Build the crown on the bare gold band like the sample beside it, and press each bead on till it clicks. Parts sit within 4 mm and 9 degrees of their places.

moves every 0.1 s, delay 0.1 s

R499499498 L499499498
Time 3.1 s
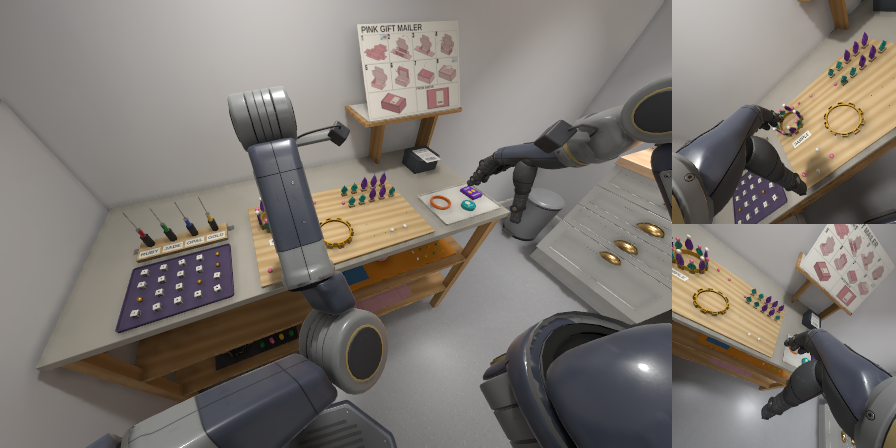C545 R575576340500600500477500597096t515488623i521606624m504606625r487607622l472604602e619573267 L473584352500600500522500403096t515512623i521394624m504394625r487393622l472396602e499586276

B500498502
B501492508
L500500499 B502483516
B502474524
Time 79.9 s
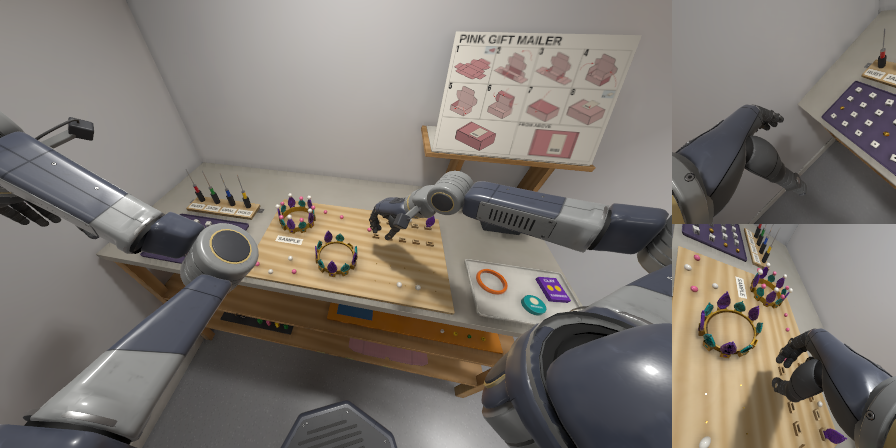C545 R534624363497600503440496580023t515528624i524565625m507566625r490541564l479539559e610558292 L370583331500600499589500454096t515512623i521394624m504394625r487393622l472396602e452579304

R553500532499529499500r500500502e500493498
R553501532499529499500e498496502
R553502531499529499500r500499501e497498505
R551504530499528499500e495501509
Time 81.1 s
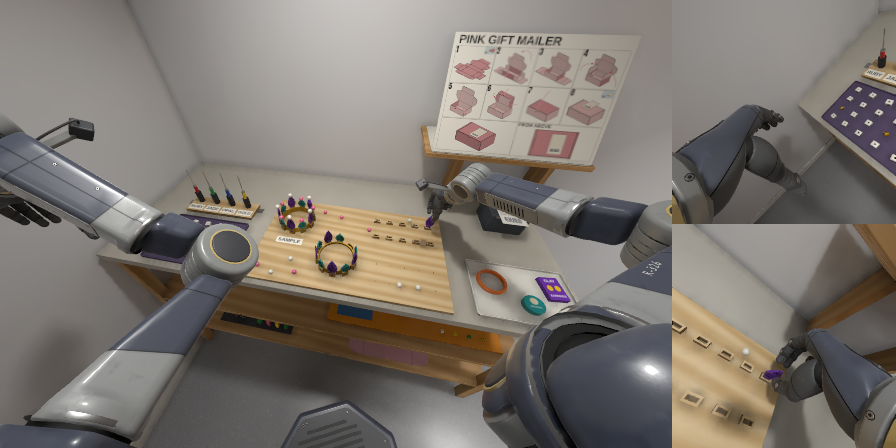C545 R578634390500600500520500598023t515528624i524565625m507566625r490540566l479539559e608560296 L370584331500600499589500454096t515512623i521394624m504394625r487393622l472396602e452579304

hold
hold
R500504498t500504500i500496500m500496500
R500510498m500495500
R500511499t500504500i500495500m500495500
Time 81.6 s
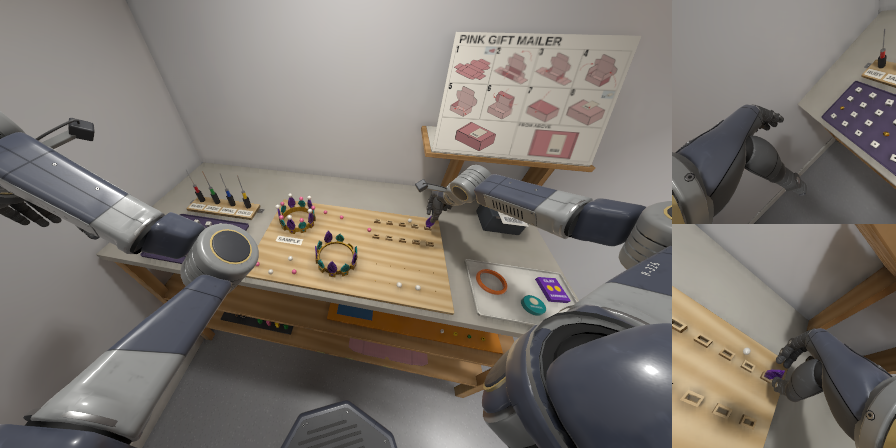C545 R578636390500600500520500598019t515530624i524564625m507564625r490540566l479539559e608560296 L370584331500600499589500454096t515512623i521394624m504394625r487393622l472396602e452579304

R500508499t500504500i500495500m500495500
R499504499t500504500i500495500m500495500
Rt500504500i500495500m500495500
Rt500504500i500495500m500495500
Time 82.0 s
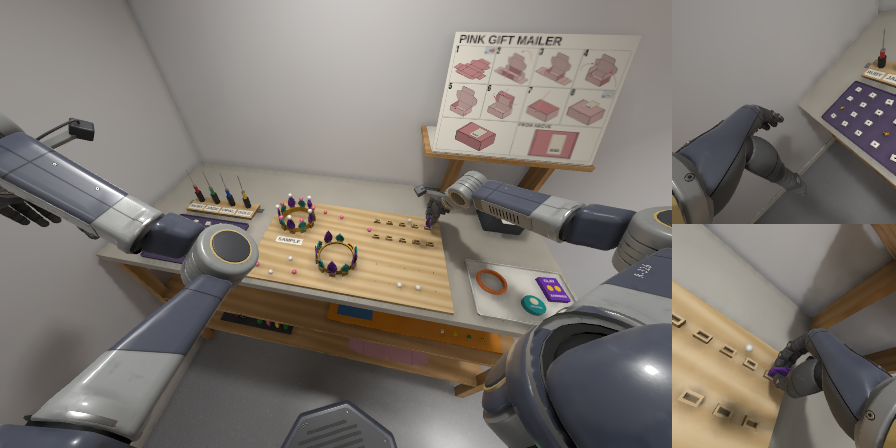C545 R578639390500600500520500598008t515535624i524558625m507558625r490540566l479539559e608563296 L370584331500600499589500454096t515512623i521394624m504394625r487393622l472396602e452579304

Rt500504500i500495500m500495500
Rt500504500i500495500m500495500
Rt500502499i499498499m500499499
Rt501509497i499496498m499497498r500501498l500500499
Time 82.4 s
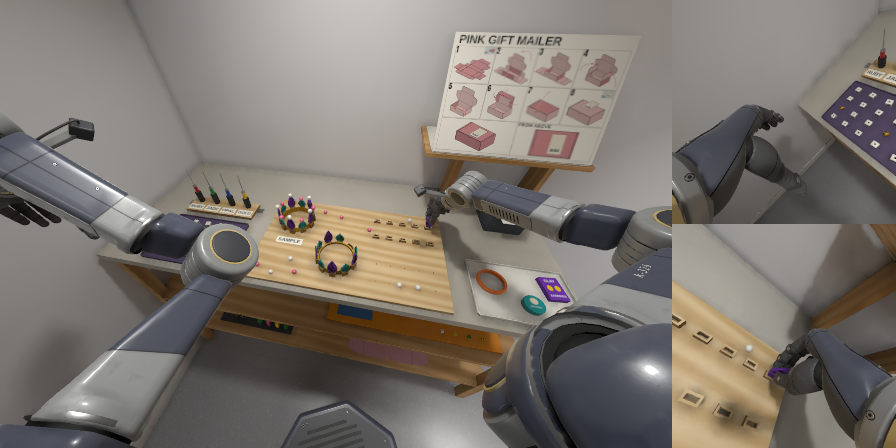C545 R578639390500600500520500598001t515537625i524553626m507553626r490540566l479539559e608563296 L370584331500600499589500454096t515512623i521394624m504394625r487393622l472396602e452579304

R500498498t502516494i498494497m499494496r500500497l500500497
R500489498t502517494i498493497m499492496l501500497
R497479498500501499500i498492497r500500497e498485501
R487480495501504499500r500500497l501501498
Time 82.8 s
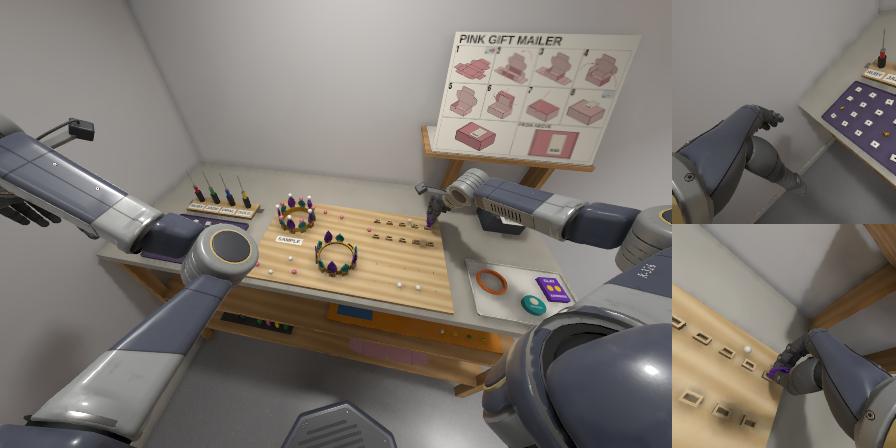C545 R579636390500600500520500598000t515539624i524553625m506553625r490540563l479539557e608562295 L370584331500600499589500454096t515512623i521394624m504394625r487393622l472396602e452579304

R473485490501507500500l500500498
R455489484501512500500r500500497l500500498
R441492480501516500500l500500498e477491527
R434494479502518500500e468493535
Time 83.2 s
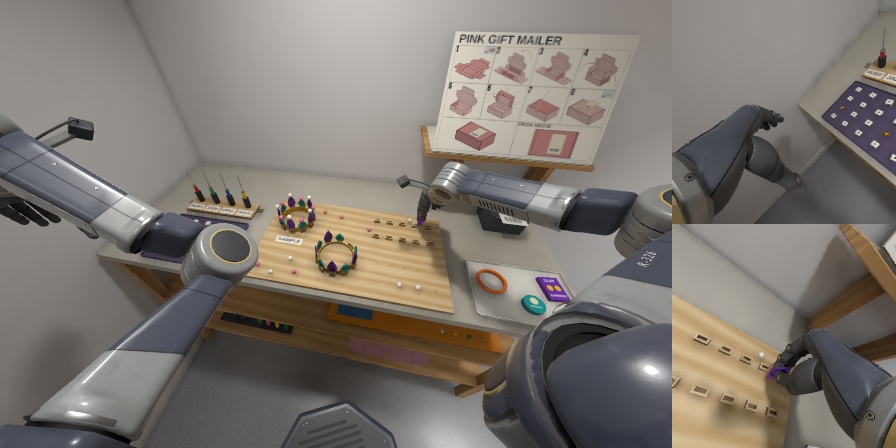C545 R564630385500600501534499594000t515539624i524553625m506553625r490540560l479540554e605556299 L370583331500600499589500455096t515512623i521394624m504394625r487393622l472396602e451579304

R433496478502519500500r500501498l500501498e460499539
R432498477502519500500e451505541
R433499477501519500500e445508539
R435501477501519500500r500501498l500501499e439511535
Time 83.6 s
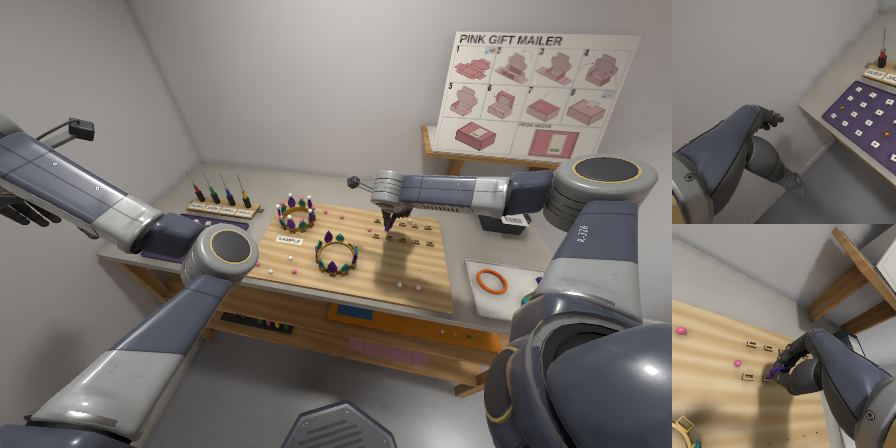C545 R535629376501600504558496581000t515539624i524553625m506553625r490541558l478541552e589555315 L370584331500600499589500455096t515512623i521394624m504394625r487393622l472396602e452579304

R439503479501518499500e435515529
R451506482501514499500e447515519
R467507488501509500500t501516494r500502499e460512511
R484505493500505500500e479506505
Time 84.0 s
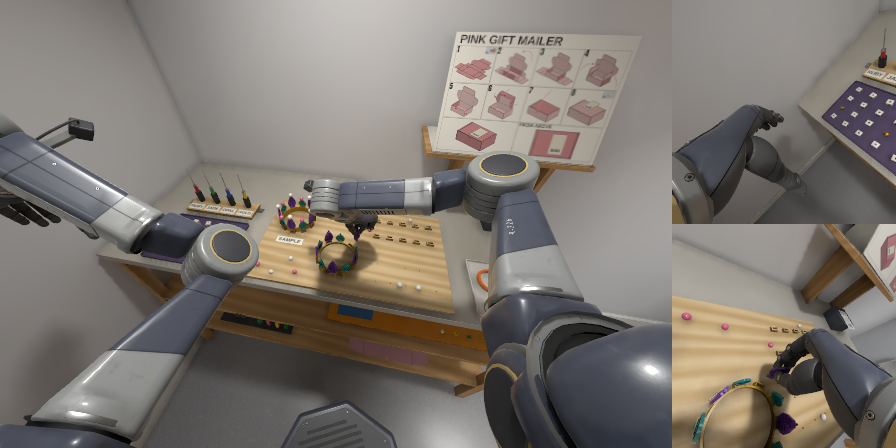C545 R512631368504600505576494565000t515539624i524553625m506553625r490542556l478541551e564561327 L370584331500600499589500455096t515512623i521394624m504394625r487393622l472396602e452579304

hold
hold
hold
hold
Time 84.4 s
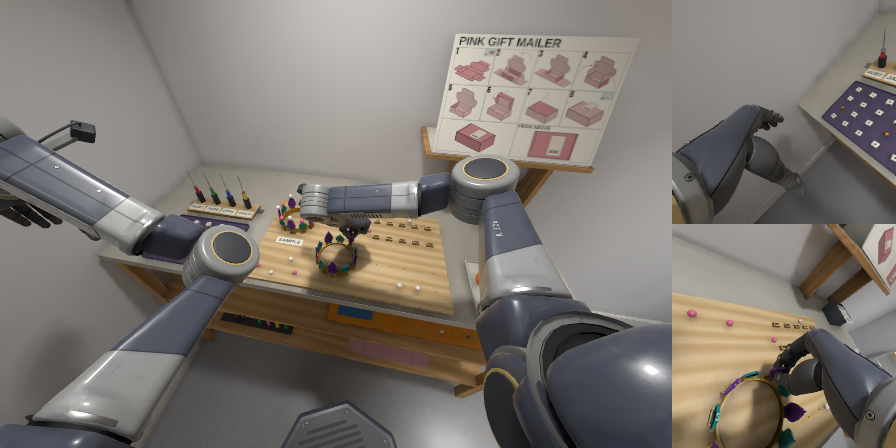C545 R509633367504600505577494563000t515539624i524553625m506553625r490543556l478541551e559563328 L370585331500600499589500454096t515512623i521394624m504394625r487393622l472396602e452580304

hold
R500499500
hold
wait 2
R501501499500499501500
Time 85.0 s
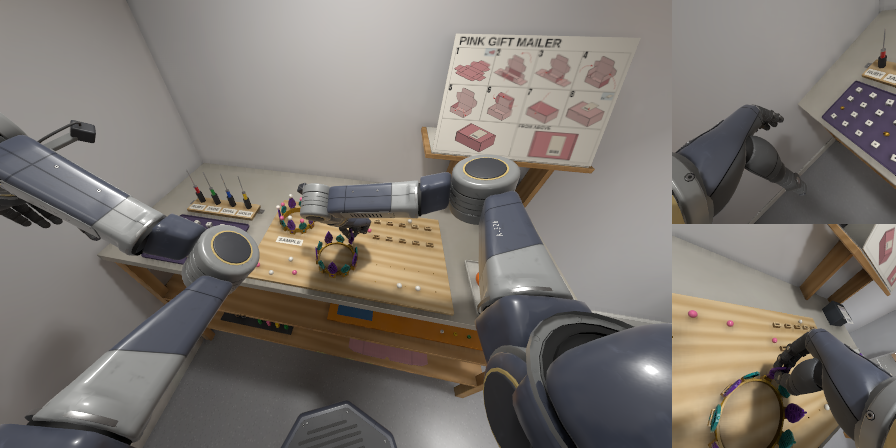C545 R509633367504600505577494563000t515539624i524553625m506553625r490543556l478541551e559563328 L370585331500600499589500454096t515512623i521394624m504394625r487393622l472396602e452580304

R501503498499499502500
R501505498499499502500
R500505499
R500505499
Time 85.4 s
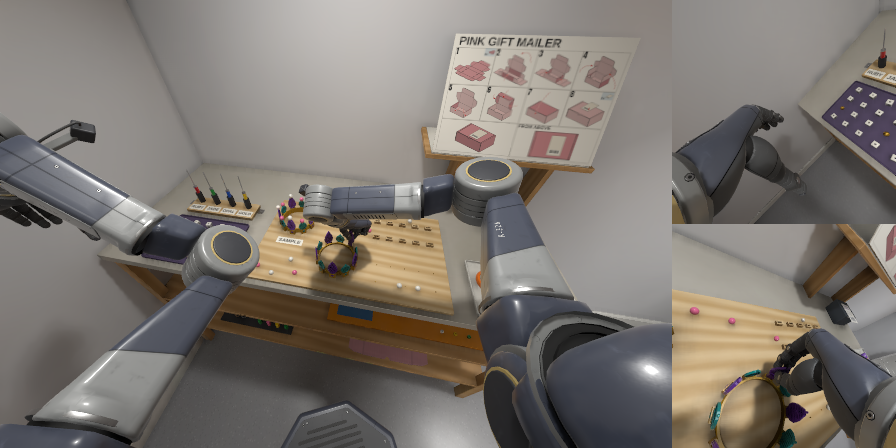C545 R509634367501600504577496564000t515539624i524553625m506553625r490543556l478541551e560564328 L370585331500600499589500454096t515512623i521394624m504394625r487393622l472396602e452580304

R500505499
R500505499
R500505499
R500504499
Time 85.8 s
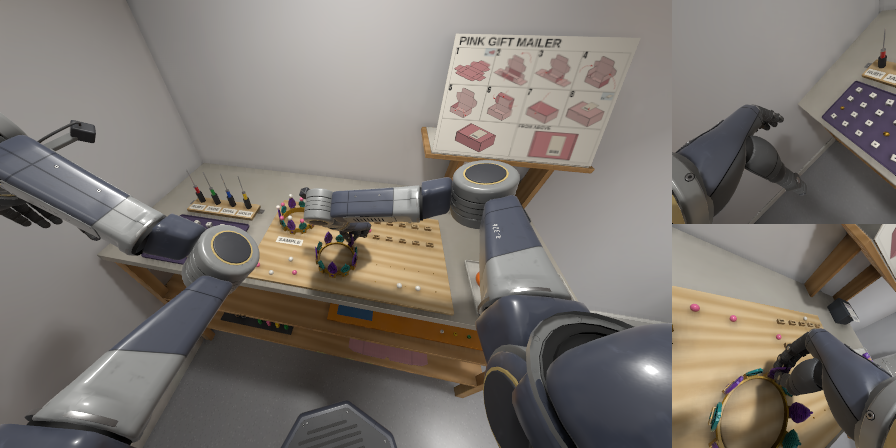C545 R509637367501600504577496564000t515539624i524553625m506553625r490543556l478541551e560565328 L370585331500600499589500454096t515512623i521394624m504394625r487393622l472396602e452580304

hold
hold
hold
R501501499t501510497i499495498m500495498
Rt500502500i500499500m500499500
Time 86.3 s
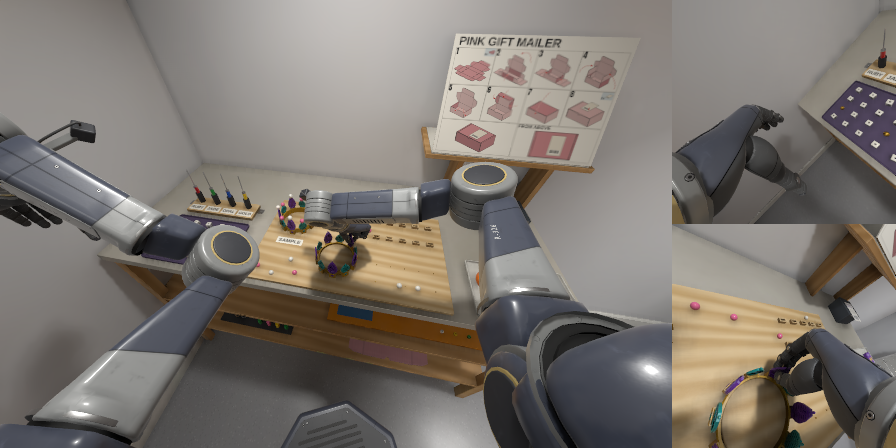C545 R509638367501600504577496564000t515539624i524553625m506553625r490543556l478541551e560566328 L370585331500600499589500454096t515512623i521394624m504394625r487393622l472396602e452580304

R500501499t500499500i500501500m500501500
R500499499t500498500i500503500m500503500
R500494498t500497499i500504499m500504499
R500485498t500494500i500508500m500507500r500499501l500499501
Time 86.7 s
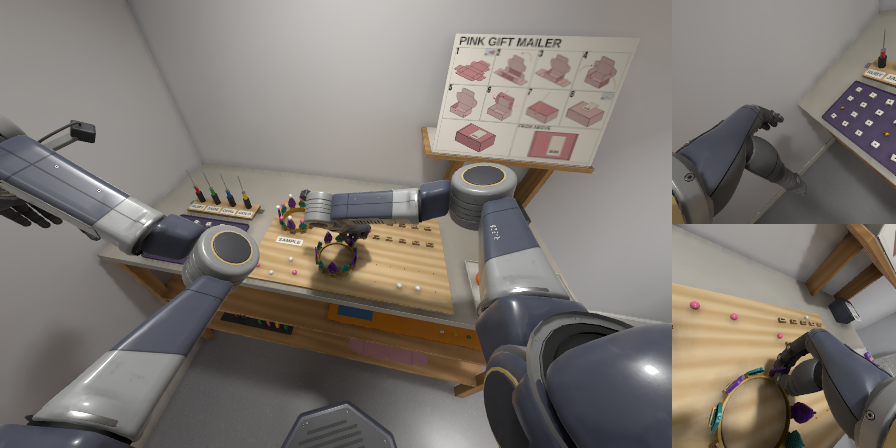C545 R509638367501600504577496564004t515536624i524555625m507555625r490543556l478541551e560566328 L370585331500600499589500454096t515512623i521394624m504394625r487393622l472396602e452580304

R500468499t500487500i500515500m500514500r500499502l500499504e501482499
R501456499t500489500r500498506l500499503e502476498
R501468499t500493500r500499504l501499506e502483498
Rr500499506
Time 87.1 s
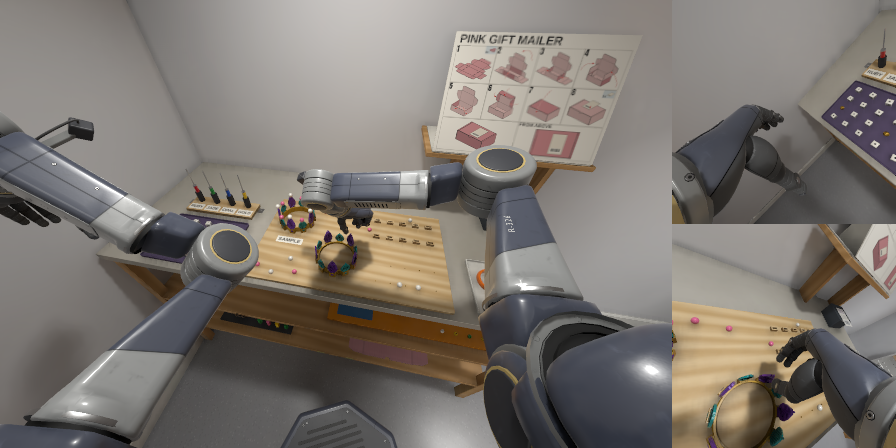C545 R509623367501600505577496564029t515525624i524569625m507569625r490541560l478540554e561558327 L370584331500600499589500454096t515512623i521394624m504394625r487393622l472396602e452579304

Rr500499505l501499504
hold
hold
R500499498
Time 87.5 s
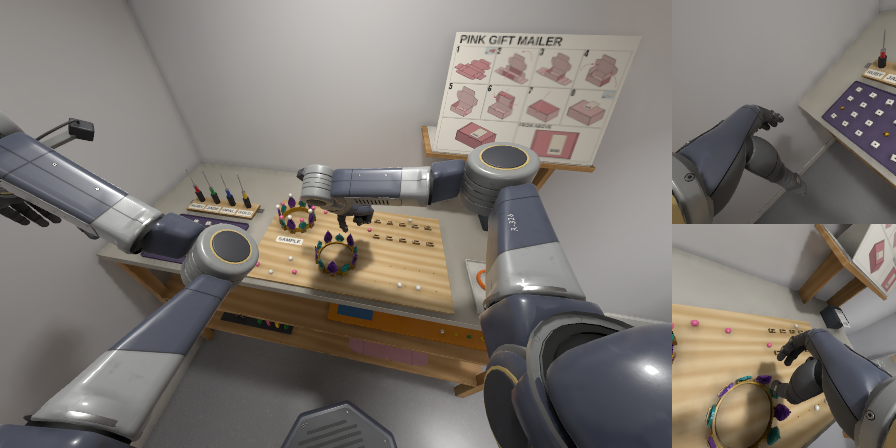C545 R509623367501600504577496564031t515524624i524570625m507570625r491540565l479539559e561557327 L370584331500600499589500454096t515512623i521394624m504394625r487393622l472396602e452579304

hold
Rt500497501i499504502m499497498
Rt500487502i497515503m499484488
Rt500474501i495527501m499476471
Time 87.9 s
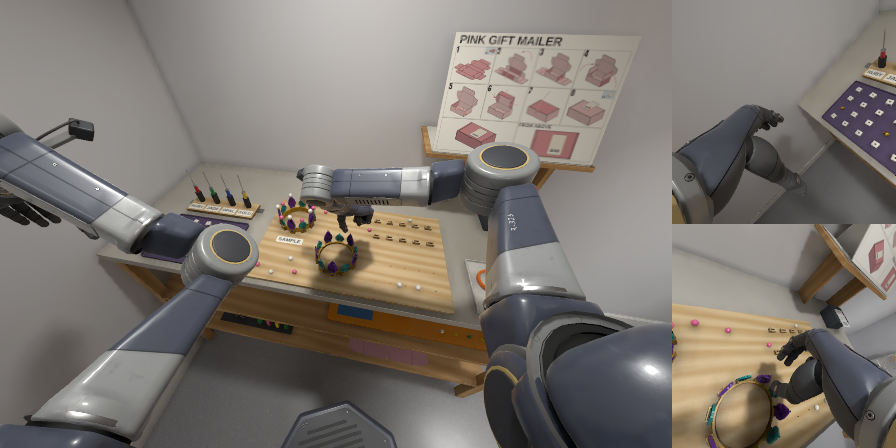C545 R509622367501600504577496564033t515522625i524573626m506568624r491540565l479539559e561557327 L370584331500600499589500454096t515512623i521394624m504394625r487393622l472396602e452579304

Rt501469498i495529497m500477461
Rt501476497i494520496m501491465
Rm501498482
Rm500499492
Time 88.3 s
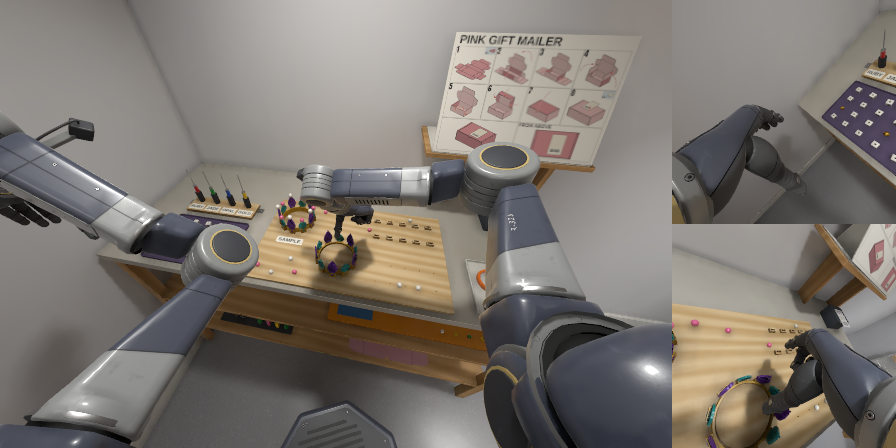C545 R509622367501600504577496564068t515490624i517604625m506544581r491540565l479539559e561557327 L370584331500600499589500454096t515512623i521394624m504394625r487393622l472396602e452579304

Rm500499495
Rt499502501i499493502
R501499500t499511501i499484500
R503498502t500511501i500484498
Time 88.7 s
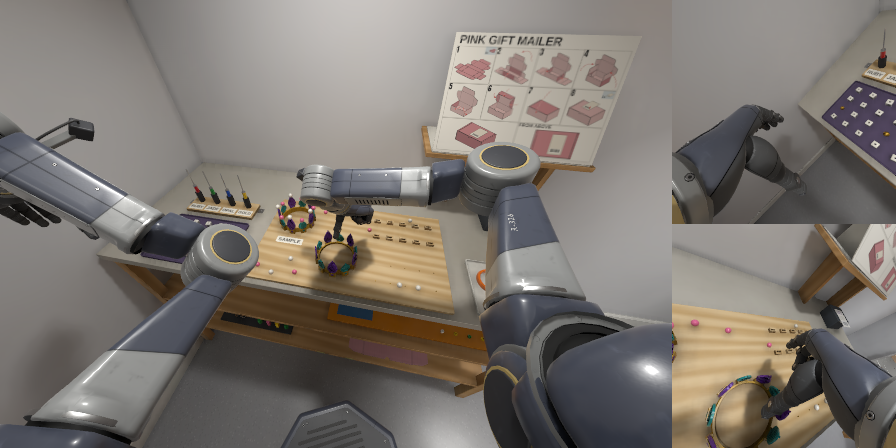C545 R509622367501600504577496564068t515489623i515602625m506543575r491540565l479539559e561557327 L370584331500600499589500454096t515512623i521394624m504394625r487393622l472396602e452579304

R505499504t500513501i500489495
R506501505i501489483
R507503505t500504499i501489485
R508504506t500500497i501490488
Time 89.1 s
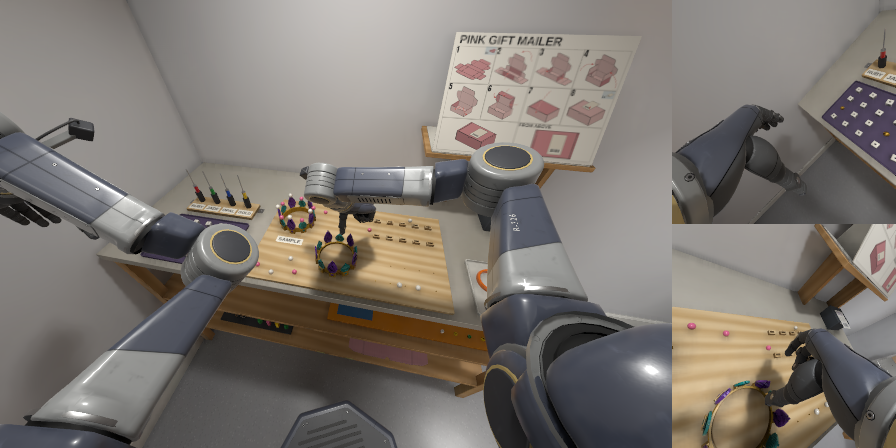C545 R511623369501600504577496564043t515504626i516581615m506543574r491540565l479539559e563557327 L370584331500600499589500454096t515512623i521394624m504394625r487393622l472396602e452579304

R509506508t500504493i501490497
R509507509499500499500t501510486i501495499
R510508510t501511483i501495500
R511510511t500510487i500497500
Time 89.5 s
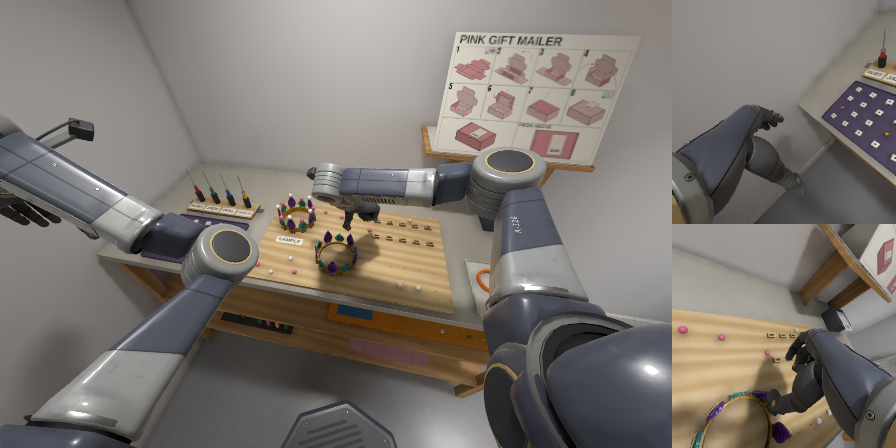C545 R515626373502600503576496564031t516512616i517571607m506543574r491540565l479539559e564559327 L370584331500600499589500454096t515512623i521394624m504394625r487393622l472396602e452579304

R512511511t500509494
R512512511t501510498e504504499
R512513511t500501499i500497499m500500499
R512513511t500498500i500499500m500501500
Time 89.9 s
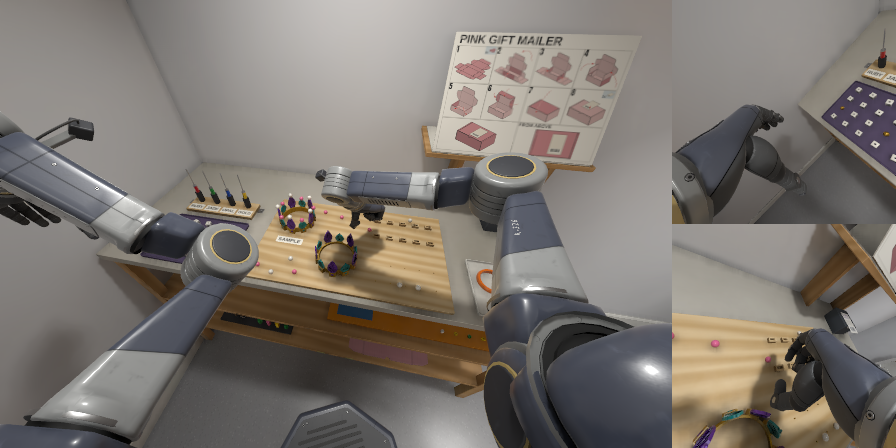C545 R520631379502600503576496564018t517523606i517568608m506543574r491540565l479539559e566561326 L370584331500600499589500454096t515512623i521394624m504394625r487393622l472396602e452579304

R511514510500500500500t500500501
R510514509t501502500m500500501
R508514508t501505500
R507513506t500501499i500499499m500499500
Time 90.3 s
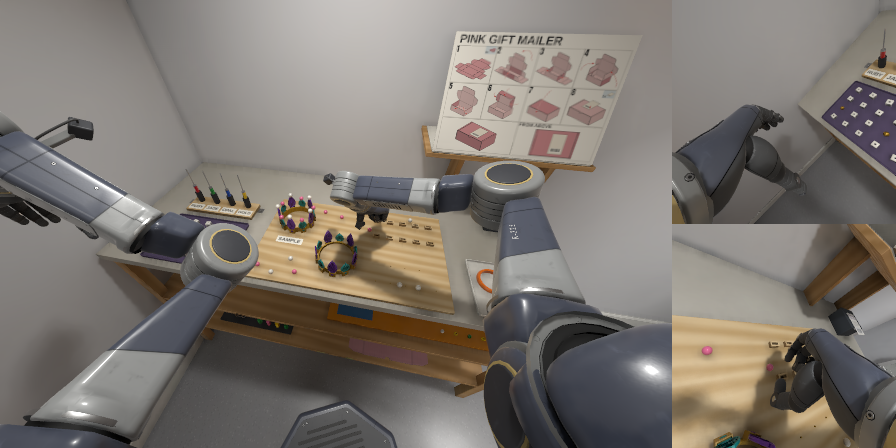C545 R525637383502600503576497564017t517523607i517567608m506544574r491540565l479539559e568564326 L370584331500600499589500454096t515512623i521394624m504394625r487393622l472396602e452579304

R506513504t500502499i501497499m500500497r500500498l500500498
R504511504t499500500i500499500m500500499r500500501l500500501e495505502
R503510502500500499500t500502500i500498500m500500499r500500499l500500499
R502508501i499502501m500500502r499500502l500500501
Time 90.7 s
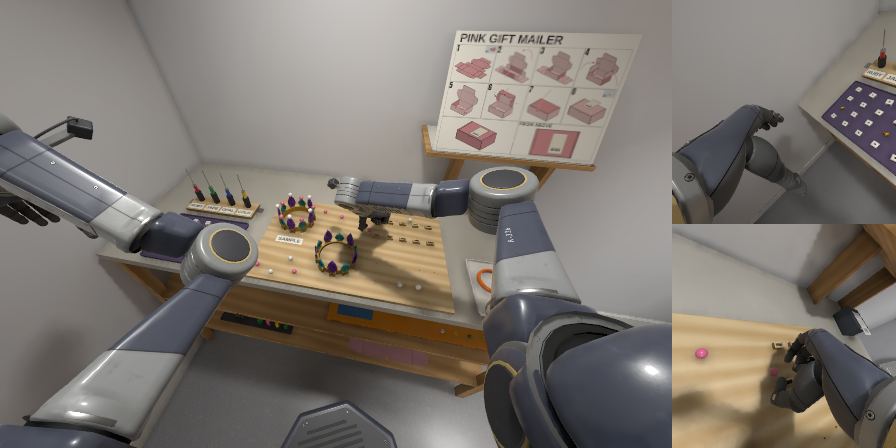C545 R527642386503600503576496564015t517525606i518566607m506543573r491540565l479539559e568567326 L370583331500600499589500454096t515512623i521394624m504394625r487393622l472396602e452578304

R501507500
R500505499r500500501
R500502499i500501500
hold
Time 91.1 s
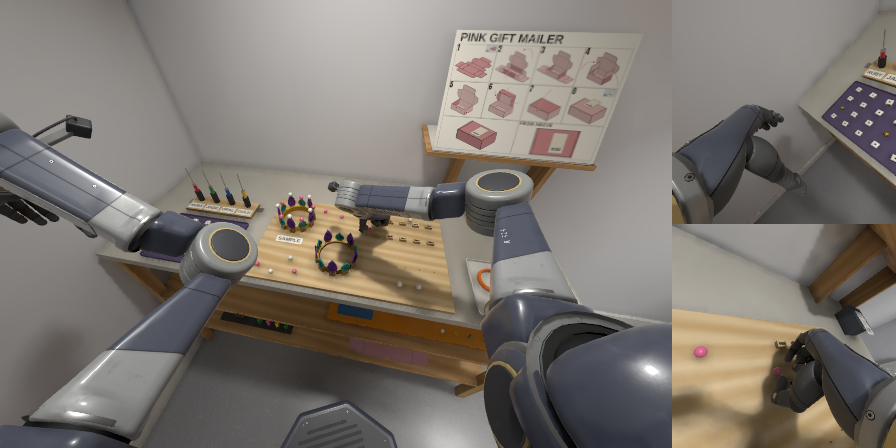C545 R527645386503600502576496564014t517526606i517567608m506543574r490540566l478539559e567568326 L370583331500600499589500454096t515512623i521394624m504394625r487393622l472396602e452578304

R500500499
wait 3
R500500499
R501502499
R501504499
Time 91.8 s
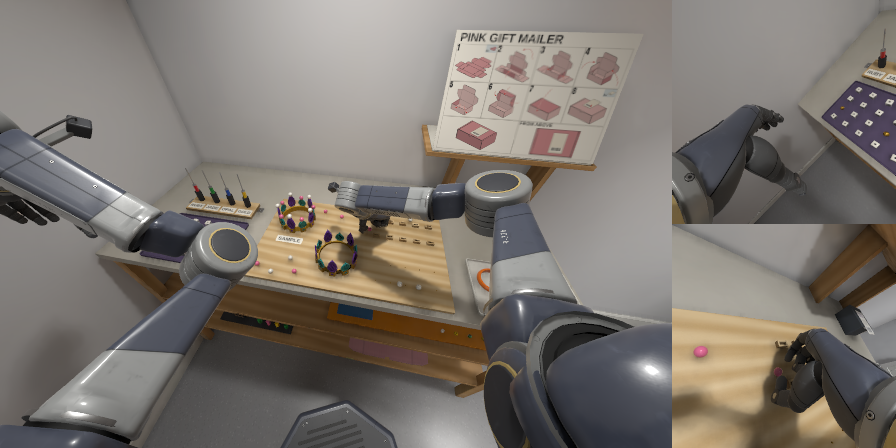C545 R527646386503600503576496564014t517526606i517568608m506543575r490540566l478539559e567569326 L370583331500600499589500454096t515512623i521394624m504394625r487393622l472396602e452578304

R500505499500500501500
R500505499
R501505499
R501505499
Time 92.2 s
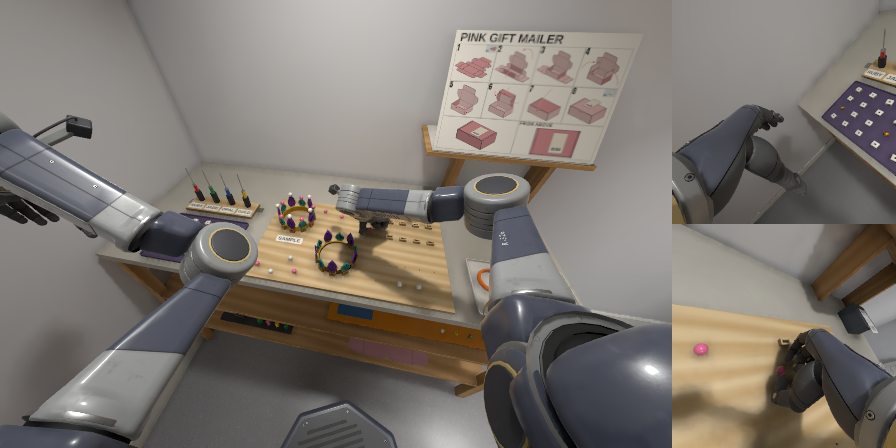C545 R528648386502600502576497564014t517526606i517568608m506543575r490540566l478539559e567570326 L370583331500600499589500454096t515512623i521394624m504394625r487393622l472396602e452578304

R500505499
R499504498
R499504498
R500504499
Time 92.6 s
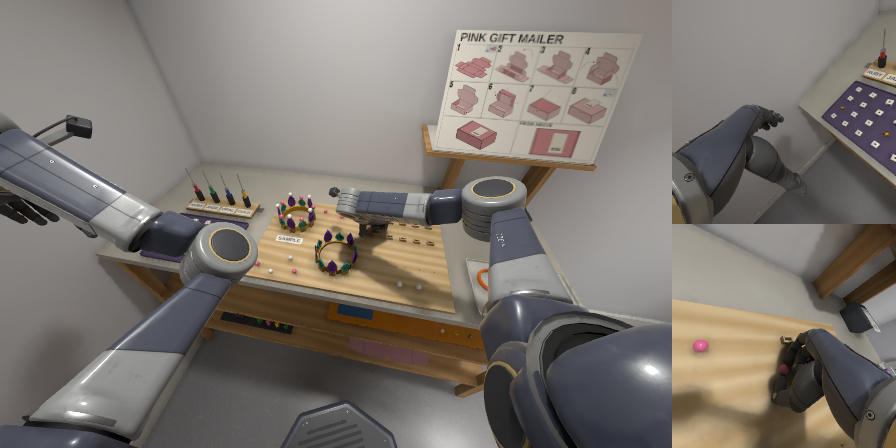C545 R528651386502600502576497564014t517526606i517568608m506543575r490540566l478539559e567572326 L370583331500600499589500454096t515512623i521394624m504394625r487393622l472396602e452578304

R500499499
Rt500500501
hold
hold
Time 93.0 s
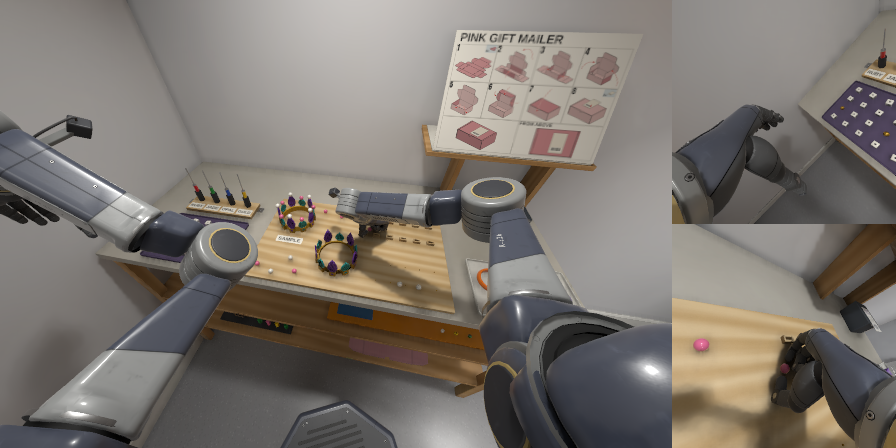C545 R527651386502600502576497564014t517526606i517568608m506543575r490540566l478539559e567572326 L370583331500600499589500454096t515512623i521394624m504394625r487393622l472396602e452578304

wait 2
R501501500t501501500i500498500
R501502500500499499500t501505500i501495500
hold
Ri501495500
Ri500495500
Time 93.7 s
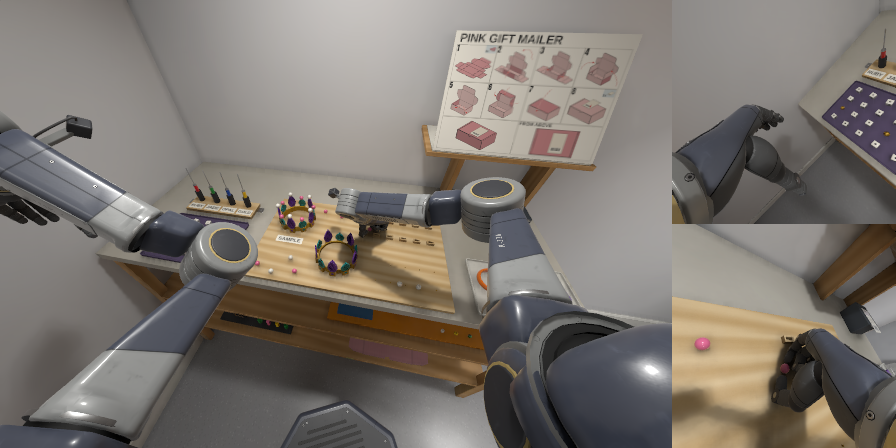C545 R528651387503600502576496565011t517528606i518564608m506543574r490540566l479539559e567572326 L370583331500600500589500455096t515512623i521394624m504394625r487393622l472396602e452578305

Ri500495500
Rt500503500i500495500
Rt500504500i500495500
Rt500504500i500495500
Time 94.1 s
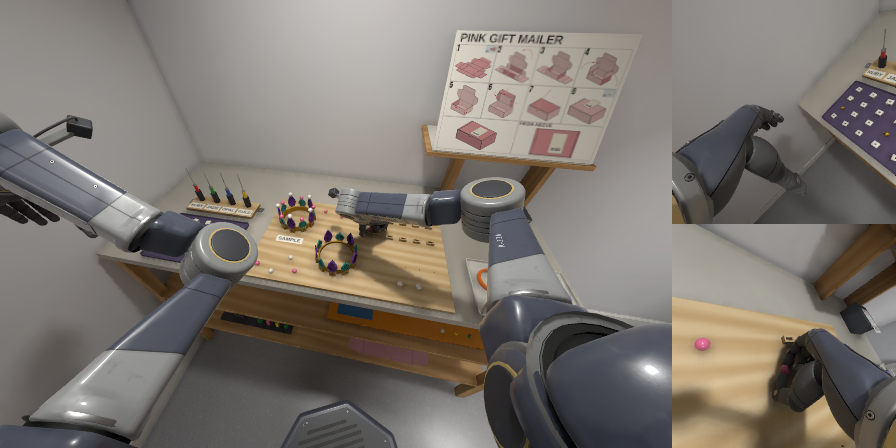C545 R528651387503600502576496565006t517530606i518559608m506543574r490540566l478539559e567572326 L370583331500600499589500455096t515512623i521394624m504394625r487393622l472396602e452578304

R500501499t500501499i500499499m500500499
R500495499t501501499i501499499m500500497r500501498l500500498
R499487498499499500500r500500497
R495476496500495500500t500502500i500497499m500500497l501500497
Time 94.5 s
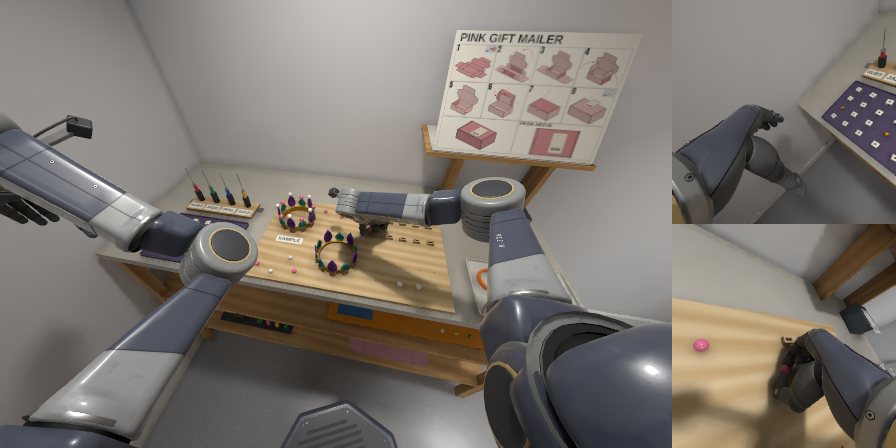C545 R528650387503600502576496565004t517531606i518558608m506543573r490540566l478539559e567572326 L370583331500600499589500454096t515512623i521394624m504394625r487393622l472396602e452578304

R489468491500488500500i500497499m500500497r500500497l501501498
R479465486499478501500e512476496
R470467482499469501500e512474495
R466474480499465501500e512480494
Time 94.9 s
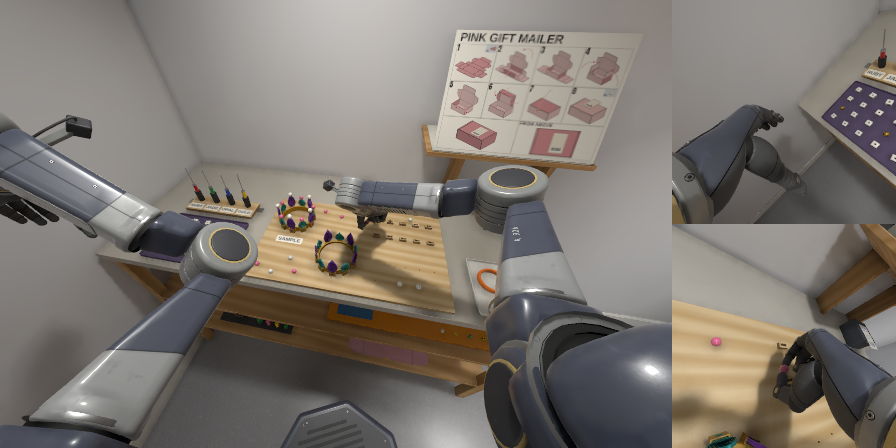C545 R522638383502600502562497578003t518532607i518558608m506543570r490540562l479540556e571564325 L370583330500600499589500455096t515512623i521394624m504394625r487393622l472396602e452578304

R466481479498465501500e512487494
R469490481498467500500e508493496
R473499483499471500500
R481508488499480501500
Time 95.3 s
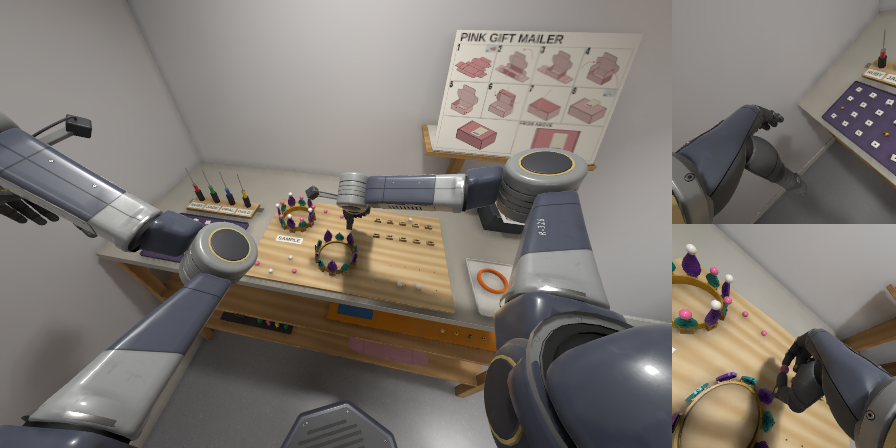C545 R508629375501600500515500599003t517532607i518558608m506543569r490541562l479540556e576557323 L370583331500600499589500455096t515512623i521394624m504394625r487393622l472396602e452578304

R489513493500488501500
R495510496
hold
hold
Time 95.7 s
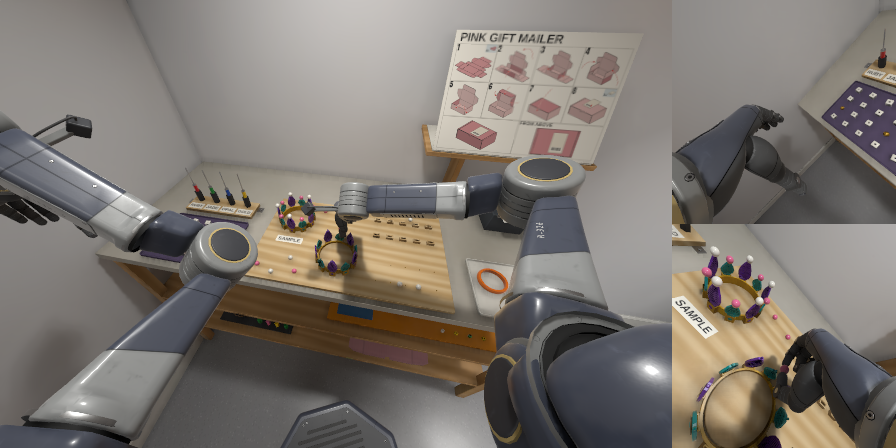C545 R502633372500600500494500600003t517532607i518558608m506543569r490541562l479540556e577560322 L370583331500600499589500454096t515512623i521394624m504394625r487393622l472396602e452578304

hold
hold
R500500499
R500502500
R499504500
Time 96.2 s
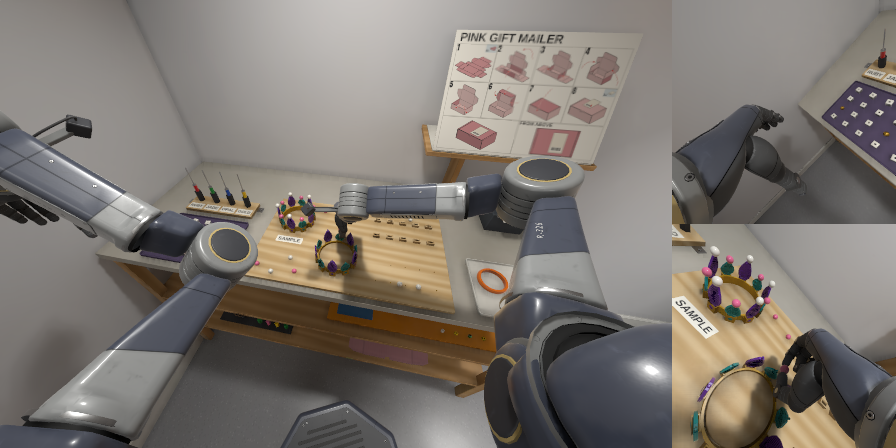C545 R502634372500600500494500600003t517532607i518558608m506543569r490541562l479540556e577560322 L370583331500600499589500454096t515512623i521394624m504394625r487393622l472396602e452578304

R499505499
R499505499
R500504499
R500504499
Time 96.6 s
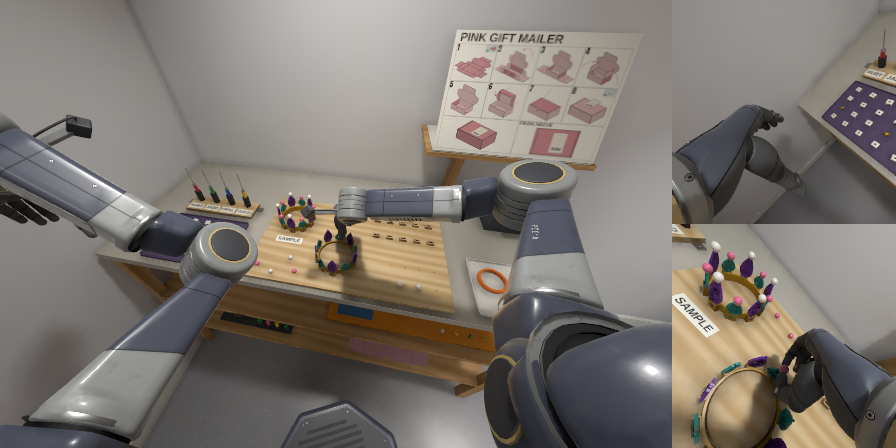C545 R501636372500600500494500600003t517532607i518558608m506543569r490541562l479540556e576562323 L370583331500600499589500454096t515512623i521394624m504394625r487393622l472396602e452578304

R500504499
R500503499
R500502499e498500501
Re498499501
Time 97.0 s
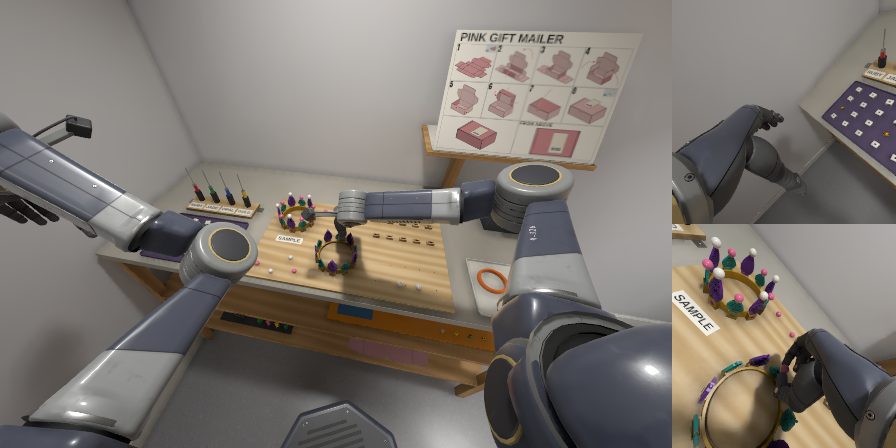C545 R502638372500600500494500600003t517532607i518558608m506543569r490541562l479540556e576563323 L370583331500600499589500454096t515512623i521394624m504394625r487393622l472396602e452578304

hold
hold
hold
Ri500499499
R500499499t500500501i500499500
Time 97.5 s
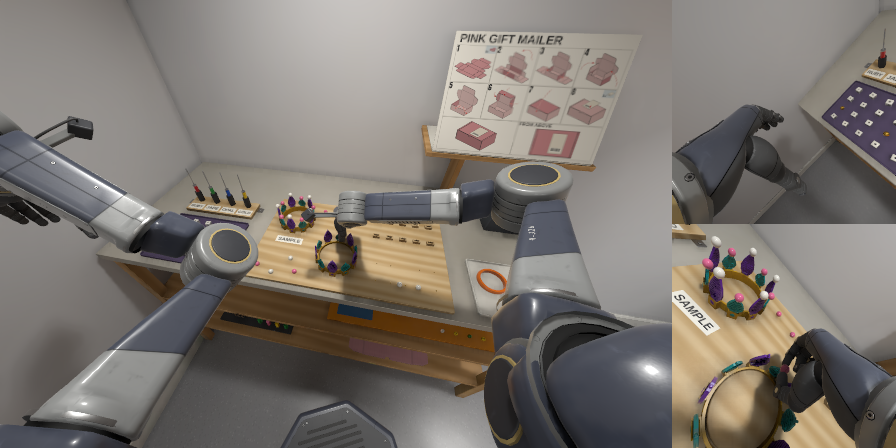C545 R501639372500600500494500600003t517533607i518558608m506543569r490541562l479540556e576563323 L370583331500600499589500454096t515512623i521394624m504394625r487393622l472396602e452579304

Rt500498500i500501500
R500499499t500496500i500503500
R500499499t500495500i500504500
R500497499t500493501i499509500m500500501r500500501l500500501
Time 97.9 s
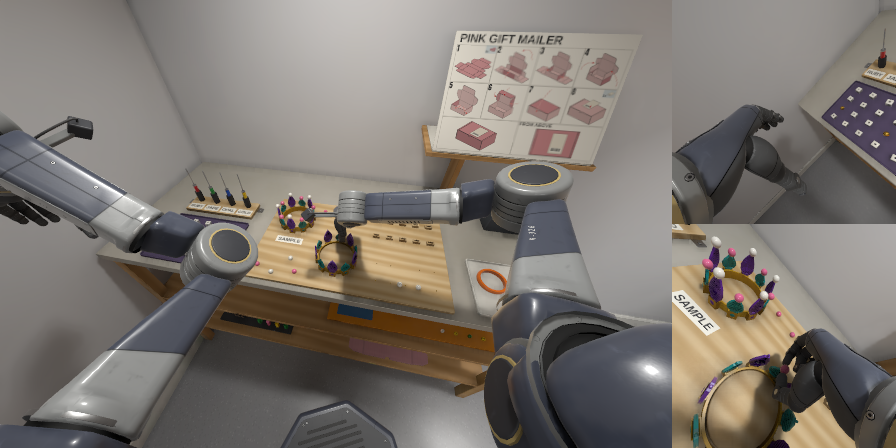C545 R502638372500600500494500600007t517530607i518560608m506543569r490541562l479540556e576563323 L370583331500600499589500454096t515512623i521394624m504394625r487393622l472396602e452579304

R500490499t500497500i499507500m500500503r500500502l500500502
R499483497m500500504l500499502
R492481492500501500500r500500502l500499502e493490502
R482482485500503500500m500500502r500500502e485488505
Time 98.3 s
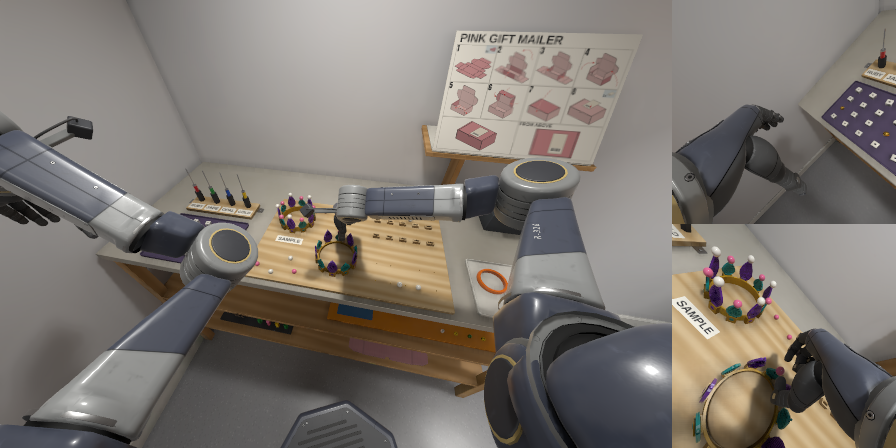C545 R501634371500600500494500600015t518526607i517568608m506543572r490540564l479539558e576561323 L370583331500600499589500454096t515512623i521394624m504394625r487393622l472396602e452579304

R468486473501506500500l500500502e470493510
R457492464501509500500m500500501r500500502e457499513
R451502460501510500500e445506513
R452512460501509500500e440514510
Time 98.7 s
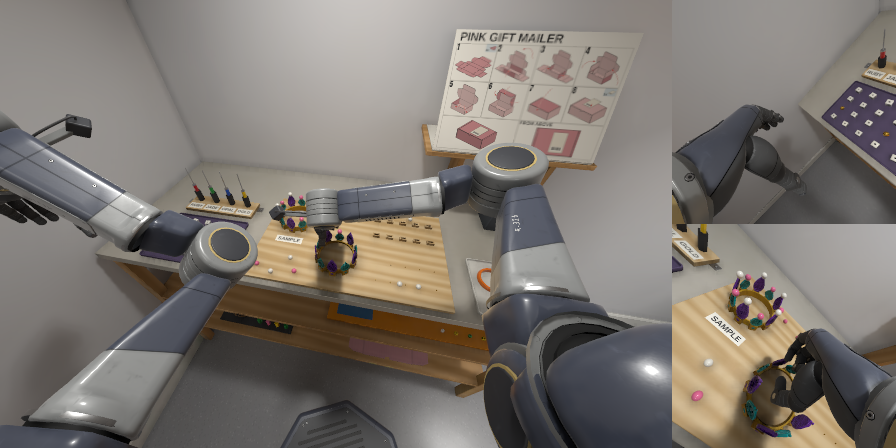C545 R486628360500600501505499600015t518526607i517568608m506543574r491540566l479539560e564557326 L370582331500600499589500455096t515512623i521394624m504394625r487393622l472396602e452578304

R458525464501508499500e444521506
R467533471501507499500e450524501
R480534482501504500500e468522498
R492528492
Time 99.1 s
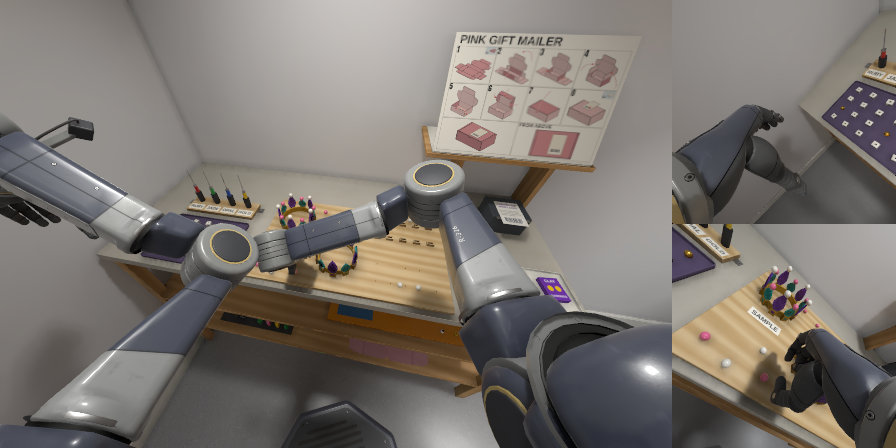C545 R469640346501600503516497599015t518526607i517568608m506543574r491540566l479539560e540565329 L371583331500600499589500454096t515512623i521394624m504394625r487393622l472396602e452578304

R498514497
R501504498
hold
hold
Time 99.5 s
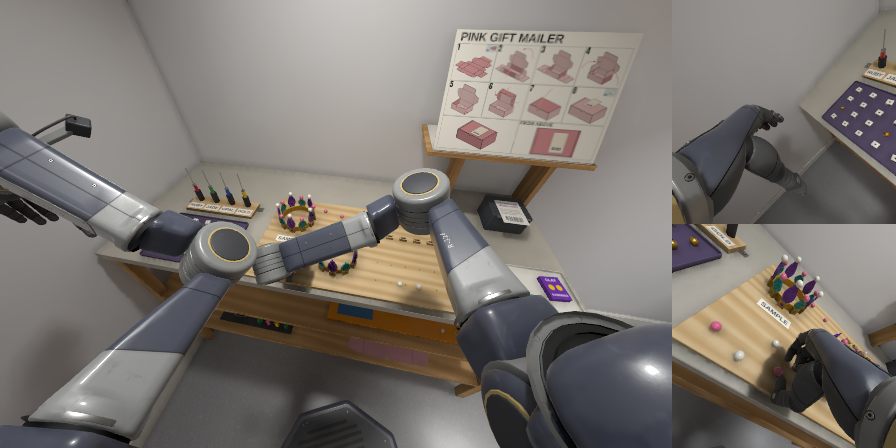C545 R468646345501600503516497599015t518526607i517568608m506543574r491540566l479539560e536570329 L370583331500600499589500454096t515512623i521394624m504394625r487393622l472396602e452578304

R500506500t500504500i500495500
R500513501t500505500
R501512500i501494500
R501508499i501494500
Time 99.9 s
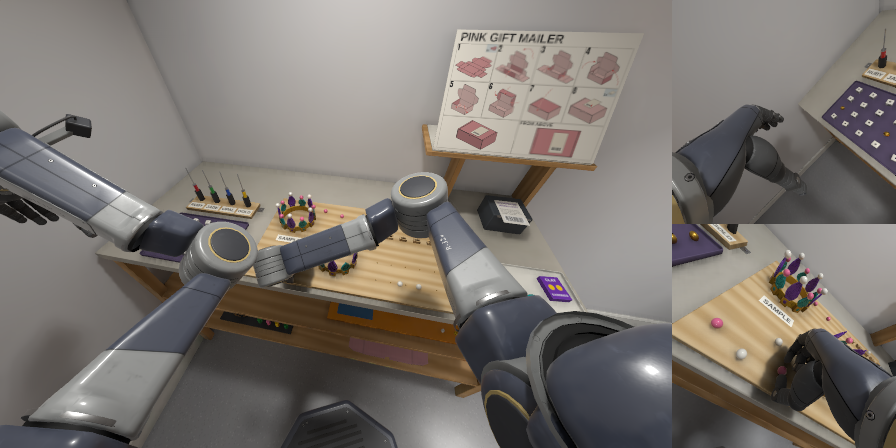C545 R468649345501600503516497599009t518529607i518564608m506543574r491540566l479539560e536572329 L370583331500600499589500455096t515512623i521394624m504394625r487393622l472396602e452578304

R501504499t500502500i501494500
Ri500494500
Rt500503500i500494500
Rt500500499i500498499
